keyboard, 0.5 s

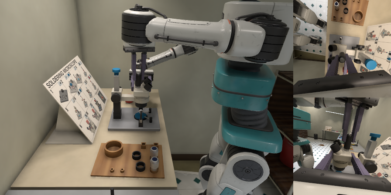R -15 371 872, 2 13 -99, -100 -2 -2, 70. L -29 306 846, -1 100 0, -96 -1 -28, 27. Base. Camera 535, 1 43 90, 100 -3 0

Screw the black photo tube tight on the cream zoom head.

R> x10 L> q2 z15
